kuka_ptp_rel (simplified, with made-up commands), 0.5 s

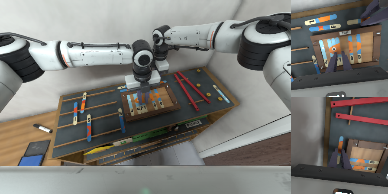R joints 95 4 -119 52 -68 72 -62, 582 -65 24, 0 0 -100, -97 -26 0, 14. L joints 87 14 -96 91 87 -83 93, 440 10 38, 0 0 -100, 27 -96 0, 19. Torso joints 320. Base. Head 0 54. Camera 142 0 487, 58 0 -81, 0 -100 0

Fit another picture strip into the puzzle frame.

R: PTP_REL {A1 4.59, A2 1.94, A3 2.13, A4 5.02, A5 0.23, A6 3.13, A7 -5.48}
R: GRIP(0.0)
L: PTP_REL {A1 3.11, A2 5.54, A3 1.11, A4 5.69, A5 2.50, A6 -1.83, A7 -0.18}
L: GRIP(24.8)
SET_torso({t1 1.2})
